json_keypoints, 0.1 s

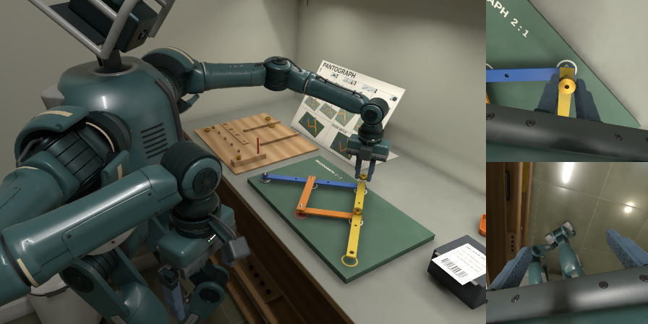R 311 -312 231, -1 0 -100, -38 -92 0, 110. L 604 284 77, 0 0 -100, 96 -28 0, 24. Base. Camera 466 -663 676, -20 83 -52, 97 22 -3
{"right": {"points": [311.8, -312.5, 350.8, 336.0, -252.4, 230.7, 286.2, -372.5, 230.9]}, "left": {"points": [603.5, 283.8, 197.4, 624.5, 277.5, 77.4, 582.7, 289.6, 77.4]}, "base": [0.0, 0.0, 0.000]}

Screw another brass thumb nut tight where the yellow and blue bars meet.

{"right": {"points": [311.7, -312.5, 350.8, 336.0, -252.4, 230.6, 286.1, -372.5, 230.9]}, "left": {"points": [603.2, 284.7, 195.4, 612.9, 281.7, 75.4, 593.7, 287.3, 75.4]}, "base": [0.0, -0.1, 0.000]}
